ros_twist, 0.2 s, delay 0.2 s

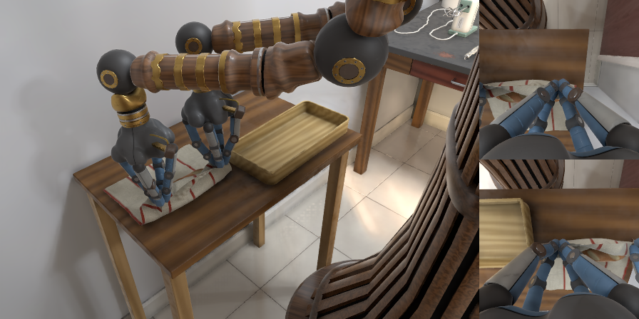R 477 54 89, -17 8 -98, 93 34 -13, 1, tips 0 -9 182, 9 1 183, -1 12 181, -13 -1 181. L 551 218 85, -16 7 -98, -33 94 12, 5, tips 0 10 184, 9 -1 183, 1 -14 183, -10 0 184. Base. Camera 124 756 679, 31 -73 -61, -93 -37 -4

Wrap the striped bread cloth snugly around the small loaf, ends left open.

right_twist: {linear: {x: 0.115, y: -0.054, z: -0.024}, angular: {x: 0.02, y: 0.03, z: 0.00}}
right_gripper: {position: 0.000}
right_thumb: {thumb_x: 0.000, thumb_y: 0.000, thumb_z: 0.000}
right_index: {index_x: 0.000, index_y: 0.000, index_z: 0.000}
right_middle: {middle_x: 0.000, middle_y: 0.000, middle_z: 0.000}
right_ring: {ring_x: 0.000, ring_y: 0.000, ring_z: 0.000}
left_twist: {linear: {x: 0.115, y: -0.052, z: -0.024}, angular: {x: 0.04, y: 0.03, z: -0.02}}
left_gripper: {position: 0.000}
left_thumb: {thumb_x: 0.000, thumb_y: 0.000, thumb_z: 0.000}
left_index: {index_x: 0.000, index_y: 0.000, index_z: 0.000}
left_middle: {middle_x: 0.000, middle_y: 0.000, middle_z: 0.000}
left_ring: {ring_x: 0.000, ring_y: 0.000, ring_z: 0.000}
cmd_vel: {linear: {x: 0.000, y: 0.000}, angular: {z: 0.00}}
